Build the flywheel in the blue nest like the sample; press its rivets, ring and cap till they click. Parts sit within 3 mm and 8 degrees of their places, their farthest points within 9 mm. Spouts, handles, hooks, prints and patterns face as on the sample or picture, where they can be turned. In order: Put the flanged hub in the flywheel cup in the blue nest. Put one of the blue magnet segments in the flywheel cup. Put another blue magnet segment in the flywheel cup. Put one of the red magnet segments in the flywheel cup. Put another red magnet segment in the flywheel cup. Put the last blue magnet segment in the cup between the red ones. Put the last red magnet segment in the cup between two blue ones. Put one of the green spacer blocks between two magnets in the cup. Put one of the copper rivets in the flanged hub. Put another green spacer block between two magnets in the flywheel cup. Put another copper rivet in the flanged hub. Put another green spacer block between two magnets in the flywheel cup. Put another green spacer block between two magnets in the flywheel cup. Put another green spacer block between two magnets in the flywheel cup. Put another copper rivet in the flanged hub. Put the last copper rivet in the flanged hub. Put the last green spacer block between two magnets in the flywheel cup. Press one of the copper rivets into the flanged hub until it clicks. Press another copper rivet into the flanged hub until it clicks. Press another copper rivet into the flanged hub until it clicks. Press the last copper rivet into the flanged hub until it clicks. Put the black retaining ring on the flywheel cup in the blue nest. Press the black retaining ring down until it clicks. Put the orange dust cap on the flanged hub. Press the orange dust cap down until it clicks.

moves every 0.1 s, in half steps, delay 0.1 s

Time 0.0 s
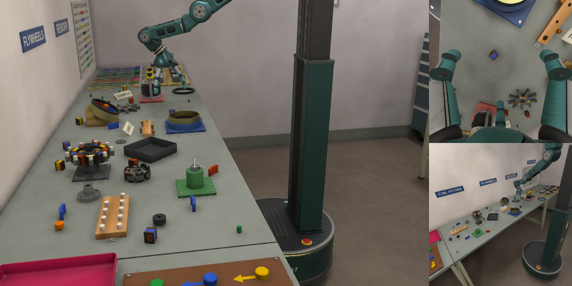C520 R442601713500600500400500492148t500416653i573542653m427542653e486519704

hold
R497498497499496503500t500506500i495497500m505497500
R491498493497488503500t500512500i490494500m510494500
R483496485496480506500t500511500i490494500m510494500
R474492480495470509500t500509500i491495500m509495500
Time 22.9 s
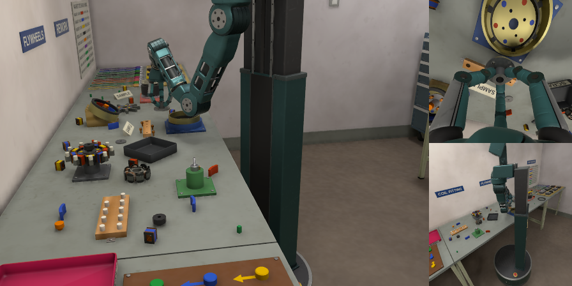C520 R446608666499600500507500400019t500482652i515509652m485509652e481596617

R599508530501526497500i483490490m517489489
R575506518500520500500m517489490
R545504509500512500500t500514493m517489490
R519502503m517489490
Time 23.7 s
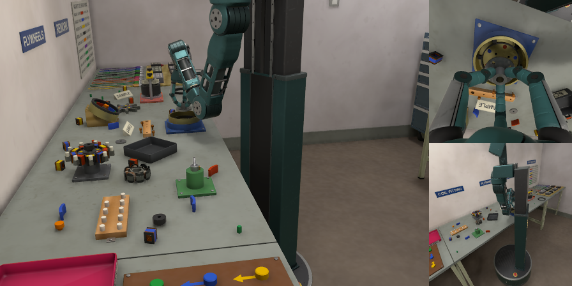C520 R465610672500600500489500401019t500482652i515509652m485509652e492599617

Rm517489490
Rm517489490
Rm517489490
R500508500m517489490
R501524497m517489490
R500538496m517489490
R501540497m517489490
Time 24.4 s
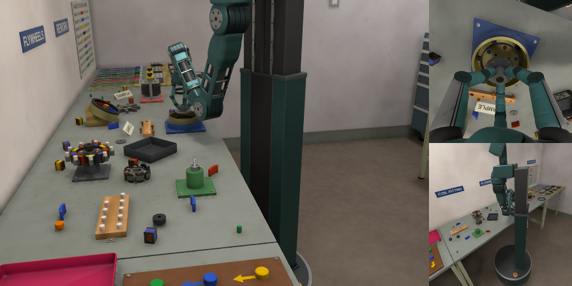C520 R465613672500600500489500401019t500482652i515509652m485509652e493600616

R500536500m517489490
R500526500m517489490
R500516500m517489490
Rm517489490
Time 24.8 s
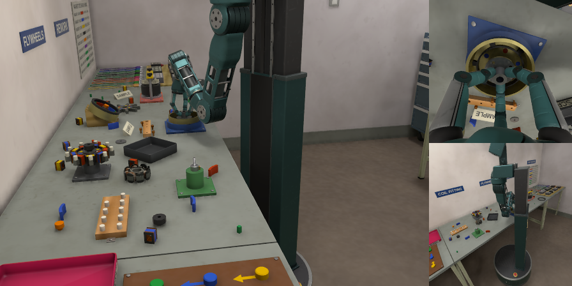C520 R465620672500600500489500401019t500482652i515509652m485509652e495602612

Rm517489490
Rm517489490
Rm517489490
Rm516489490
Rm516489490
Rm517488490
Rm517488490
R500500500m517488490
R500502500500502500500m517488490
R499506498m516488490
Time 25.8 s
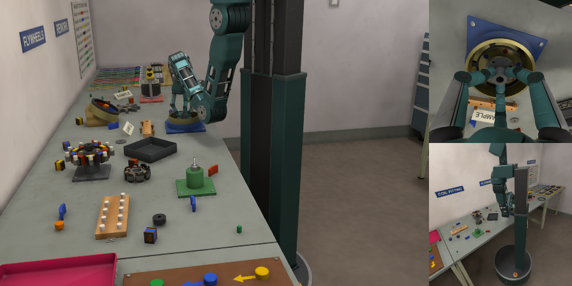C520 R465621672500600500489500401019t500482652i515509652m485509652e496602611

R499508498m516488490
R502508499i484490491m516488490
R502506499m516488490
R500504500m516488490
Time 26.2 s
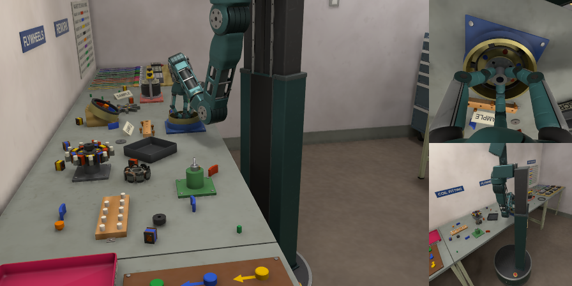C520 R465623671500600500489500401019t500482652i515509652m485509652e496602611

Rm516488490
Rm516488490
Rm516488490
Rm516488490
Rm516488490
Rm516488490
Rm516488490
Rm516488490
R500500500t500507497i492495496m508494496
Rt500501500i499500500m501500500
Rt500499500i501500500m499500500
Rt500499500i501501500m499501500
Rt500498499i502501499m499501499
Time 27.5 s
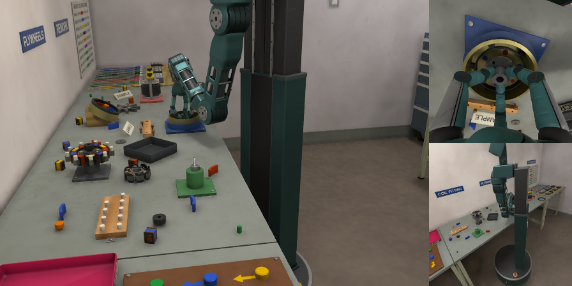C520 R465623671500600500489500401023t500480652i517510652m483510652e497602610

Rt500498500i502501500m498501500
Rt500496500i503502500m497502500
Rt500498500i503502500m497502500
Rt500498500m497502500
Ri502501500
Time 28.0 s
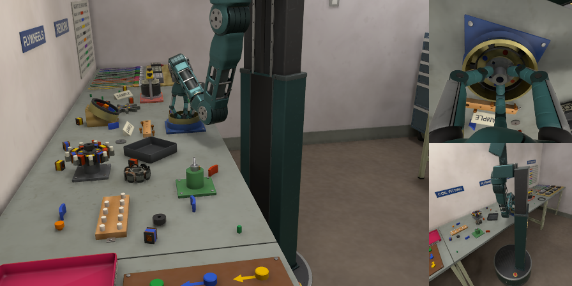C520 R465623671500600500489500401030t500476652i520512652m480512652e497602610

hold
hold
R497478499t500502500i498499500m502499500
R488456497500496500500t500503499i496497498m504497498
R451450488500484500500t500516493i479488489m521488489
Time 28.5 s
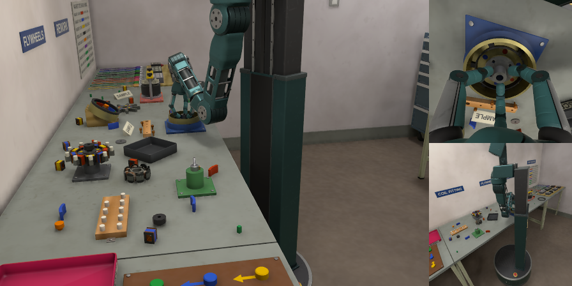C520 R465620671500600500489500401031t500476652i521512652m479512652e496602611

R416462477499474498500t500502501i498499501m502499501
R396474466499468498500t500510496i488493494m512493494
R393484458500468500500t500494504i509505506m491505506
R397488450500468500500i507504504m493504504
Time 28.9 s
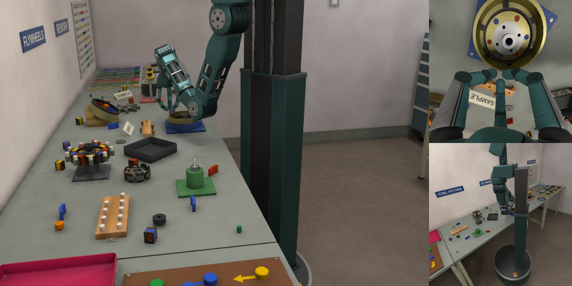C520 R448613666501600500507500400006t500486649i509505648m491505648e487599614

R399488445501468502500
R403486439501468502500
R407488435498468501500
R410488430498468501500
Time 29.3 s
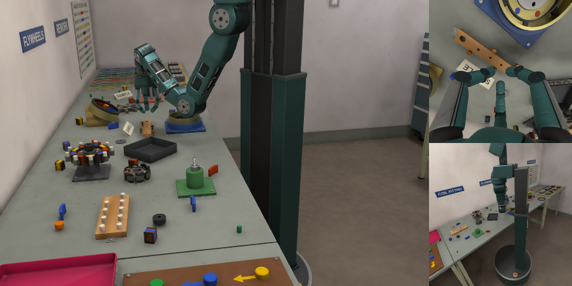C520 R427611654501600501530501405023t500480653i517510653m483510653e477595612

R413490424499470503500
R418488419501470502500
R423488415500470500500
R430490410498470501500
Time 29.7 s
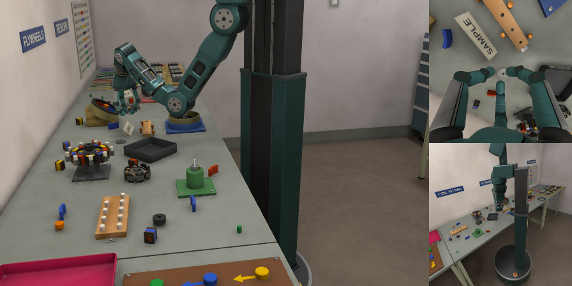C520 R409608639501600501550501413024t500480653i518510653m482510653e468592607

R434490406498472501500
R440488404499472503500
R443488400501472502500
R448490398500472500500
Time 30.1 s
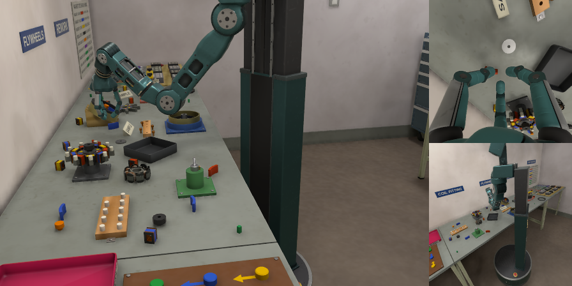C520 R396606619500600501567500426024t500480653i518510653m482510653e461588599

R453490394498472501500
R459490392498472501500
R463490392498474501500
R469490391500474500500
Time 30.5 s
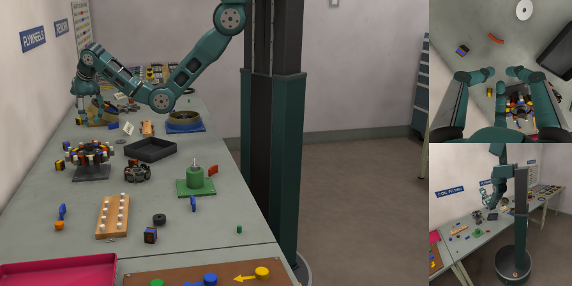C520 R386604597501600501580500441024t500480653i518510653m482510653e455584589

R475490389500474500500
R480494387498474501500
R486498384498474501500
R492500384498474501500
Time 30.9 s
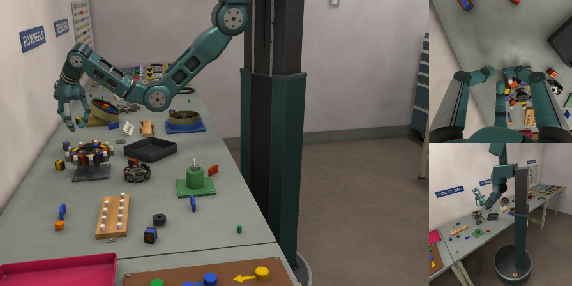C520 R381603574501600501590500457024t500480653i518510653m482510653e452580579

R495498385499476503500
R502500386499476503500
R506500387500476500500
R513500386500476500500
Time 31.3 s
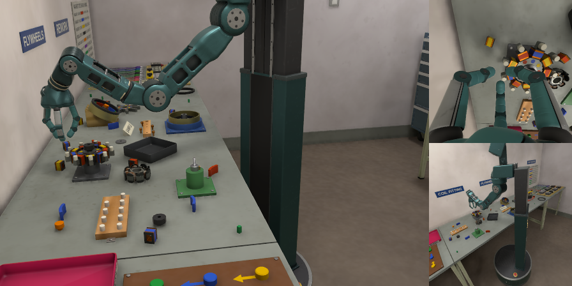C520 R380603550500600501596500473024t500480653i518510653m482510653e452577567

R515500385500476500500
R522506387498476501500
R525512390498476501500
R529526394498476501500
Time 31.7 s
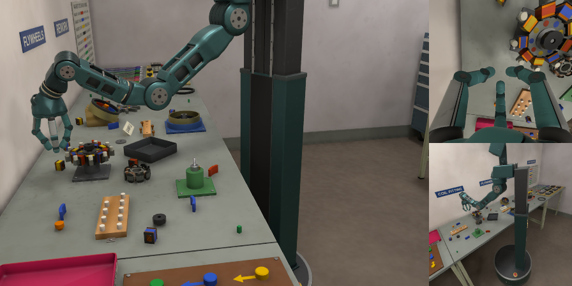C520 R384604526500600501600500491024t500480653i518510653m482510653e453572556

R533538397500478500500
R536546400500478500500
R539546403498480501500
R545546405498480501500
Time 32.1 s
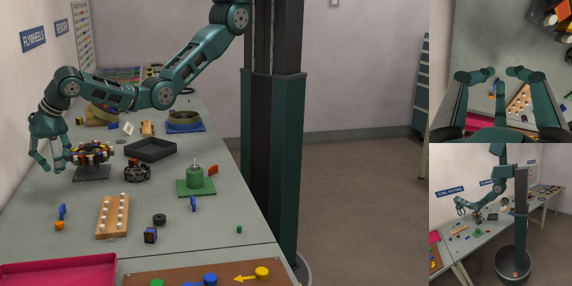C520 R391612505500600501600500507024t500480653i518510653m482510653e457570547

R546544409498480501500
R539534427498484501500
R528524449498488501500
R513512475
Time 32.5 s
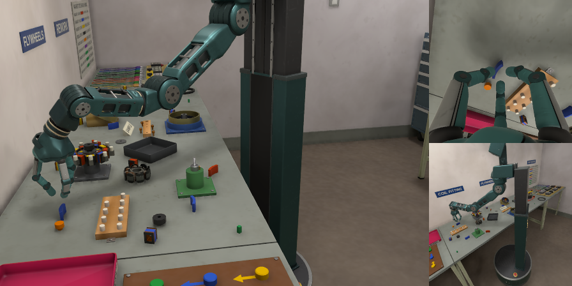C520 R399620488499600501598500519024t500480653i518510653m482510653e462568539

hold
hold
hold
hold
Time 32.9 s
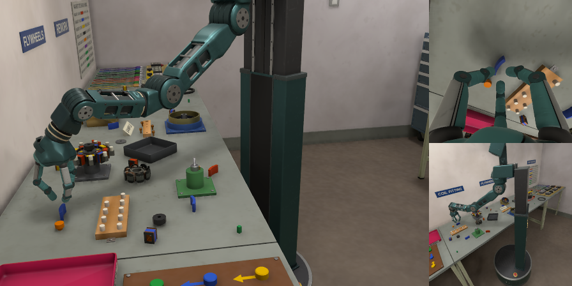C520 R400621486499600500598501521024t500480653i518510653m482510653e463567537

hold
R499518498499502498500
R501534497499504498500
R499536498
R500530500
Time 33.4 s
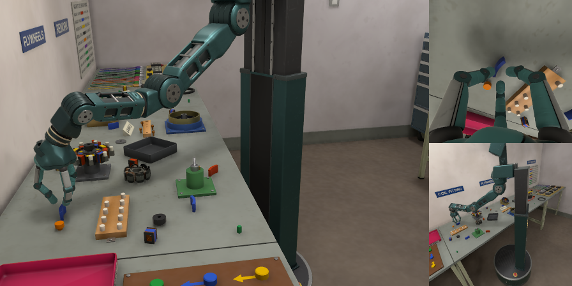C520 R400624486500600500598500520024t500480653i518510653m482510653e463566537

R500522500
R500516500
R500506500
hold
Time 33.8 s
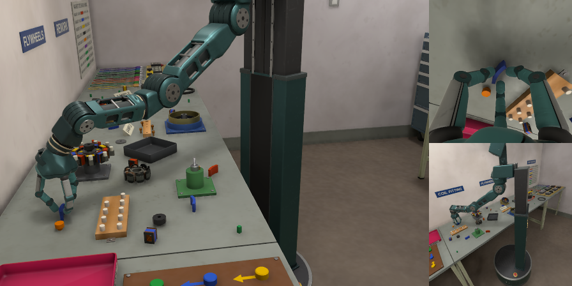C520 R400629485500600500598500519024t500480653i518510653m482510653e462566537

hold
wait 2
Rt500506500i495497500m505497500
hold
Rt500506500i495497500m505497500
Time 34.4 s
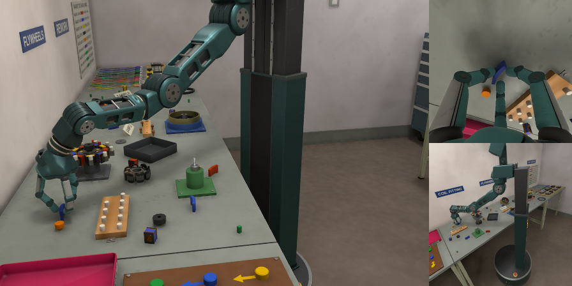C520 R400629485500600500598500519022t500481653i517510653m483510653e463566537

Rt500501500i495497500m505497500
Ri495497499m505497499
Ri494497499m506497499
Rt500501499i494497499m506497499
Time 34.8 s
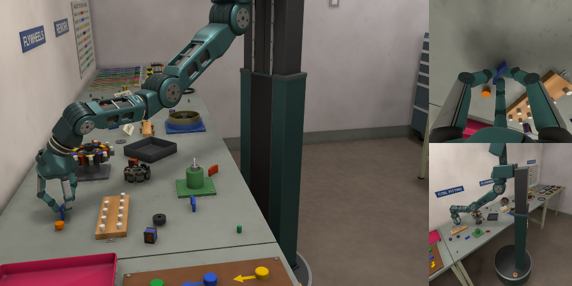C520 R400629485500600500598500519012t500483654i511507653m489507653e463566537

Ri495497500m505497500
Rt500503499
Rt500507498i496498497m504497497
Rt500510496i492495494m508495494
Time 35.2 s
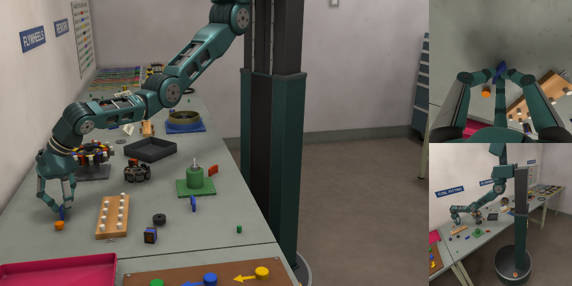C520 R400629485500600500598500519006t500482653i507504654m493504654e463566537

Rt500512495i489494492m511494492
hold
hold
R498478505500502500500
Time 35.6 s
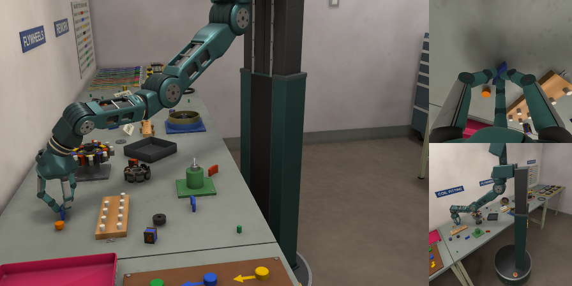C520 R400629485500600500598500519003t500484653i506504652m494504652e463566537

R491454515500504500500
R475434539502510499500
R462428564502516499500
R454432582502520499500
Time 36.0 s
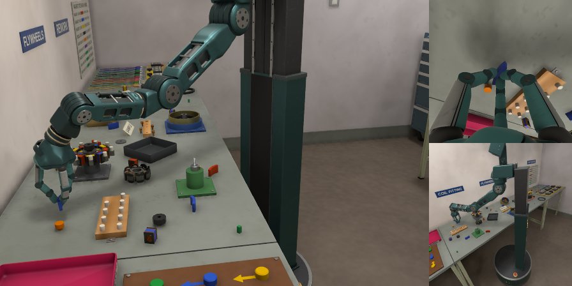C520 R398622489500600500599500516003t500484653i506504652m494504652e462567539

R454440591502522499500
R455444595502522499500
R458446596502522499500
R463448598502522499500
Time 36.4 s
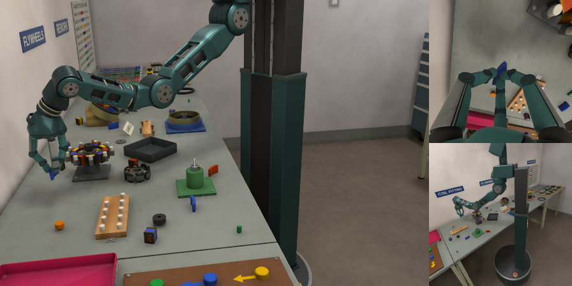C520 R389608507500600501600500501003t500484653i506504652m494504652e456568546

R465452602502524499500
R469468606504524498500
R471486612504526498500
R477498614504526498500
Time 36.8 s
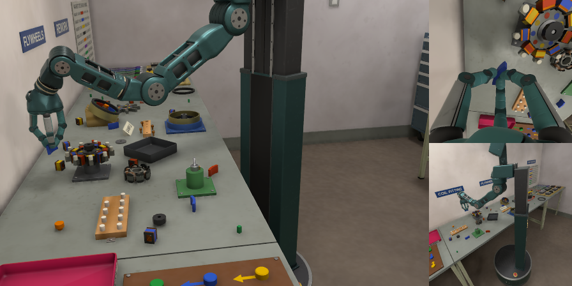C520 R382599528501600502599499484003t500484653i506504652m494504652e451568555

R481500614503526501500
R488500616503526501500
R493500618503528501500
R496498619502528499500
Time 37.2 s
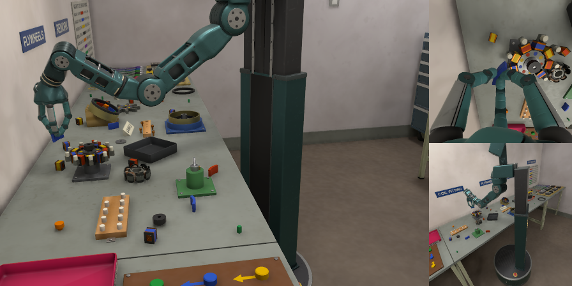C520 R378599552502600503594500466003t500484653i506504652m494504652e448572565

R501500617504526498500
R508502616504526500500
R514506616503528501500
R519508616503528501500
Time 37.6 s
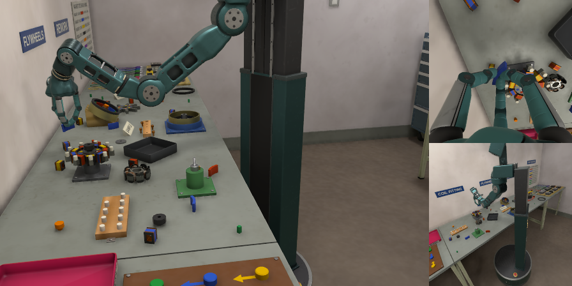C520 R378599577502600504586500448003t500484653i506504652m494504652e447575577

R522508614503528501500
R530508613504528500500
R535508613504530500500
R540508609504530500500
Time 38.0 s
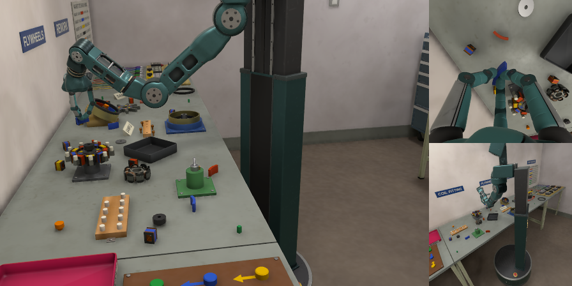C520 R383601601502600505573502432003t500484653i506504652m494504652e450579588

R545508607503530501500
R551510605503528501500
R556510602503530501500
R562510600504530500500
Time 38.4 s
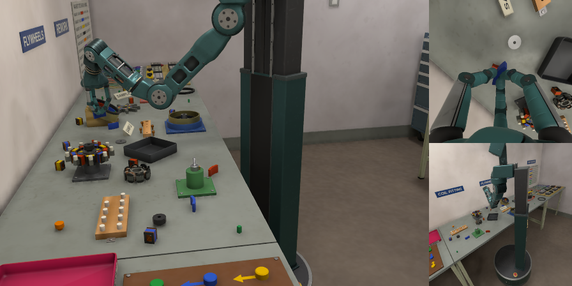C520 R392603623503600506557504418003t500484653i506504652m494504652e454583598

R565508598504530500500
R569508592504530500500
R576510587503532501500
R581510583503532501500
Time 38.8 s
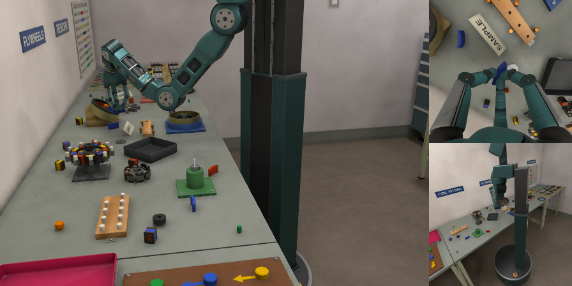C520 R405604643503600508538506408003t500484653i506504652m494504652e461587606

R584510582505532502500
R588508576505532502500
R593510571505532502500
R597510565503532501500
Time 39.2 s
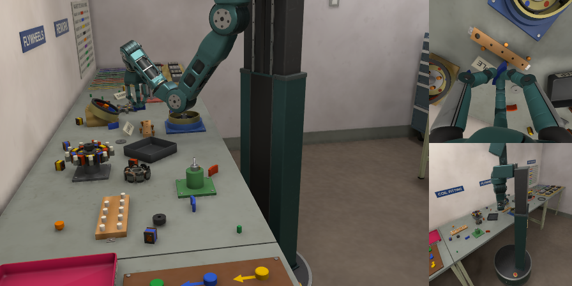C520 R423607660503600509515509402003t500484653i506504652m494504652e470591613

R599510560503532501500
R603510554505534502500
R607512548505534502500
R608510541505536502500
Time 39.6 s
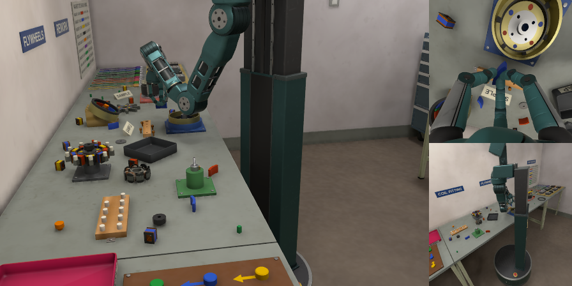C520 R444609673504599511492511401003t500484653i506504652m494504652e480595617

R606510536503534503500
R586512524503528501500
R562512513503518501500
R530506505502510499500
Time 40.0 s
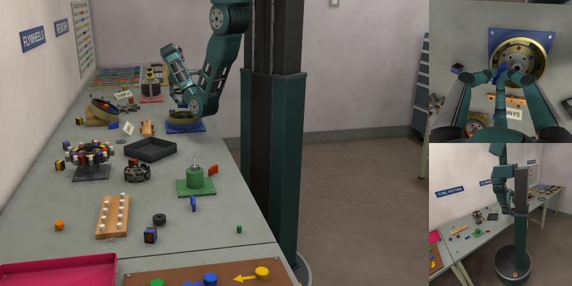C520 R465611681504599512469513406003t500484653i506504652m494504652e489598618

R510502502
hold
hold
hold
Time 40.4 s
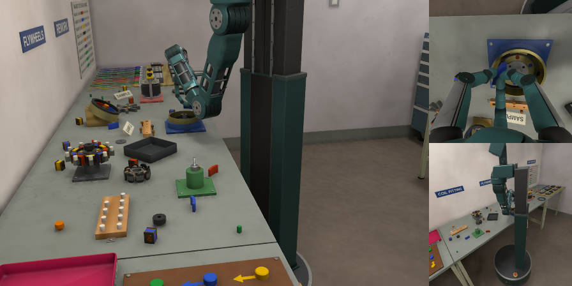C520 R469612681505599512465513407003t500484653i506504652m494504652e491599617

R500506500
R500516500502500499500
R501522502
R501522502
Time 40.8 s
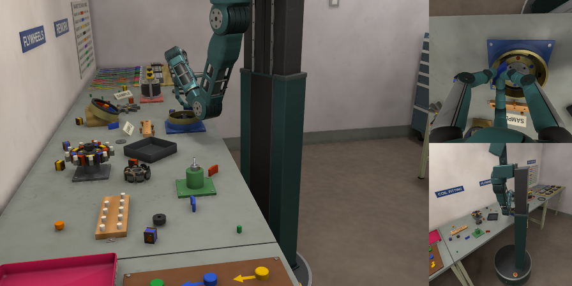C520 R469614681505599513465514408003t500484653i506504652m494504652e492599616

R502520504
R502518504
R502514504
R502510504
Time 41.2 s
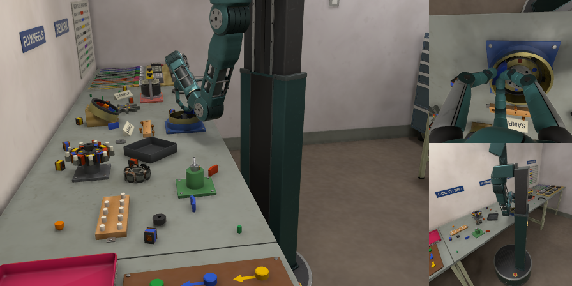C520 R469618682505599513465514408003t500484653i506504652m494504652e493600615

hold
hold
hold
Rt500509496i493496495m507496495
Rt500502497i501501498m499501498
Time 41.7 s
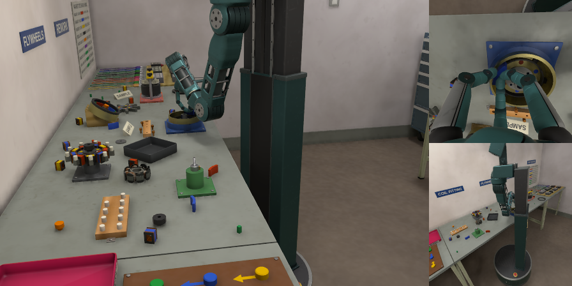C520 R469619683505599513465514408003t500484653i506504652m494504652e494600614

Rt500495499i511506500m489506500
Rt500493499i514508501m486508501
Rt500493500i514508502m487508502
Rt500496500i507504501m493504501
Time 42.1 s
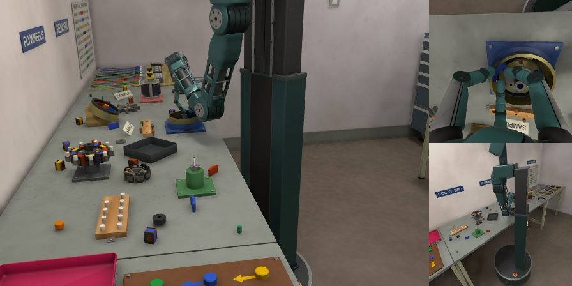C520 R469619683505599513465514408023t500479652i517510652m484510652e494600614

hold
hold
R500496500i499500500
R500490500m501500500
R502486504
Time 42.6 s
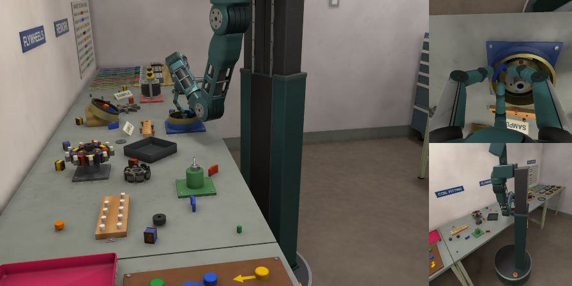C520 R469619683505599513465514408032t500476652i521512652m479512652e493600615

R504486509
R505490513
R506496515
R505504511
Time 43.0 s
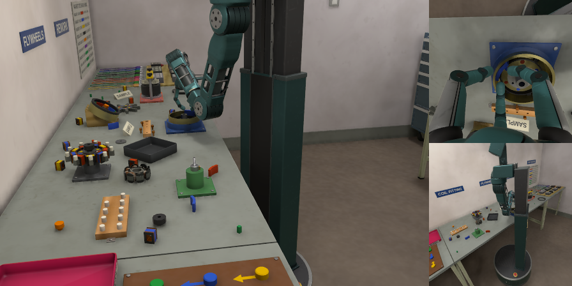C520 R470616684505599513465514408031t500476652i520512652m480512652e493600617

R503510507
R501514502
R500514500
R500512500
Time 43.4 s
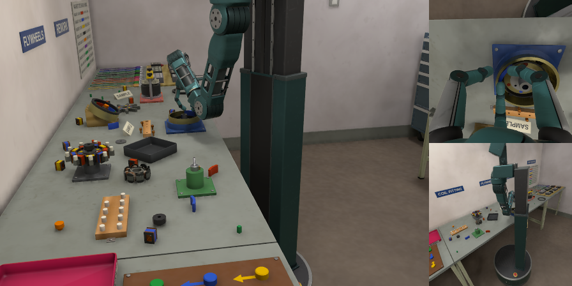C520 R470618686505599513465514408031t500476652i520512652m480512652e493599617

R500510500
R502508499
hold
hold
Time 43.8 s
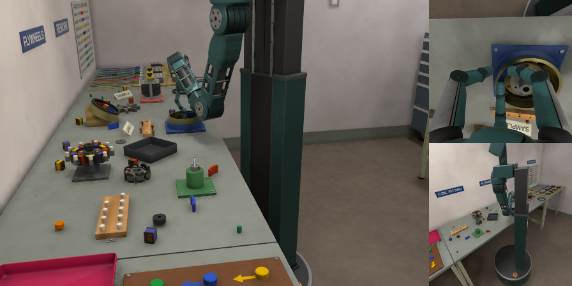C520 R470620686505599513465514408030t500476652i520512652m480511652e494600616

Rm499501501
hold
R496494500t500501500
R488476498500500500500t500510496i488493494m513493494
R463462494502500504500t500524488i470483481m530483480
R430462488502500506500t500534478i460477464m541476463
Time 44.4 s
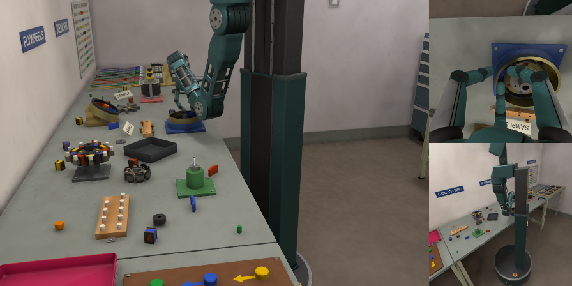C520 R470618686505599513465514408025t500479651i518510651m482510652e493599617

R403470482503500507500t500492505i510506506m490506506
R395474482503502507500m487508508
R395476482503500507500i513507507
R396476481503500507500
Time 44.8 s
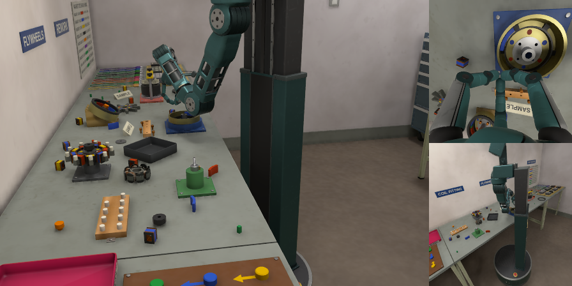C520 R452611683501599515463515408011t500485650i511507649m489506649e483595620

R396476481504500509500
R396474481504500509500
R396476481504500509500i499500500
R396476481504500509500
